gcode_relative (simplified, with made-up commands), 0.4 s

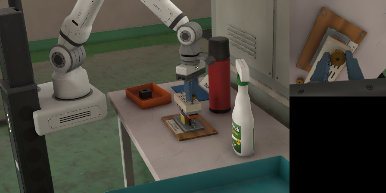R 359 -429 940, -1 0 -100, -93 -37 1, 26. Camera -471 -1783 1553, 40 84 -36, 89 -46 -8

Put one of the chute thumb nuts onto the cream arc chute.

G91 G1 X0.1 Y0.1 Z-9.9 A0.0 B0.0 C0.0 S18.4
